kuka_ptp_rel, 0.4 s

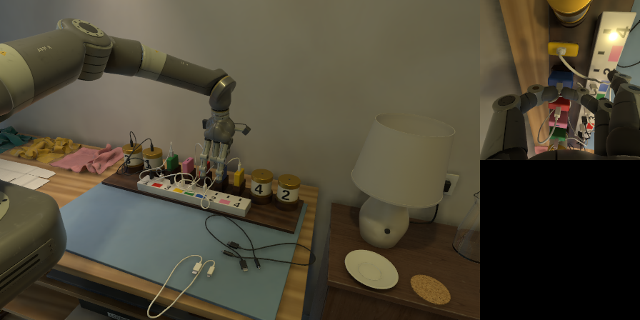R joints -23 81 -61 61 -87 -75 -13, 799 -40 146, 13 2 -99, -99 -1 -13, 5, tips 0 -16 159, 30 95 176, 0 12 161, -30 94 176. Torso joints 975. Base. Camera -74 -423 627, 84 30 -45, 36 -93 4

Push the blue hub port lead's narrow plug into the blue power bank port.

PTP_REL {A1 0.06, A2 0.63, A3 0.21, A4 -0.43, A5 0.06, A6 0.47, A7 0.07}
GRIP(0.0)
